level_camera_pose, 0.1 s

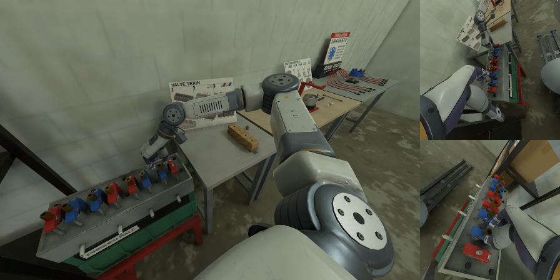R -196 424 346, 1 100 0, -89 1 -45, 5, tips 14 32 124, 16 58 125, 7 45 63, -10 43 56, -22 42 51. L -449 229 9, 0 100 1, -50 1 -87, 96, tips 15 12 123, 21 -106 124, 4 -106 125, -13 -107 122, -28 -104 102. Base. Head -40 40. Camera 549, 0 64 76, 100 0 0
R451606337501600500411501455005t500500500i500500500m500500500r500500500l500500500 L388557252500600501450501413096t500500500i500500500m500500500r500500500l500500500 B500500500 E500500

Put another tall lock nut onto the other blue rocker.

R451606337500600500401500483000t503516495i502485494
